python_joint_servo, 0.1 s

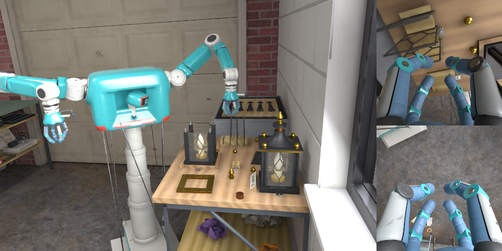R joints 70 100 -65 132 -78 82 -64, 317 -377 226, 0 0 -100, 40 -92 0, 22, tips 0 -18 123, 18 0 124, 0 18 124, -17 0 123. L joints 27 130 -50 127 -67 56 11, 250 516 200, 0 0 -100, 100 -2 0, 28, tips 0 21 123, 20 0 123, 0 -20 123, -20 0 123. Torso joints 525. Base. Camera 1685 -243 645, -90 31 -30, 35 94 -6
right.servo_j([1.215, 1.743, -1.135, 2.310, -1.356, 1.426, -1.124])
right.gripper.move(0.022)
right.move_thumb(0.000, -0.018, 0.123)
right.move_index(0.018, 0.000, 0.124)
right.move_middle(0.000, 0.018, 0.124)
right.move_ring(-0.017, 0.000, 0.123)
left.servo_j([0.467, 2.264, -0.873, 2.214, -1.162, 0.981, 0.184])
left.gripper.move(0.028)
left.move_thumb(0.000, 0.021, 0.123)
left.move_index(0.020, 0.000, 0.123)
left.move_middle(0.000, -0.020, 0.123)
left.move_ring(-0.020, 0.000, 0.123)
torso.move(0.525)
base.move(0.000, 0.000, 0.000)

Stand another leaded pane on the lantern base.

right.move_ring(-0.018, 0.000, 0.123)
left.servo_j([0.449, 2.299, -0.971, 2.156, -1.121, 0.915, 0.187])
left.move_index(0.021, 0.000, 0.123)
left.move_middle(0.000, -0.021, 0.123)
left.move_ring(-0.021, 0.000, 0.123)
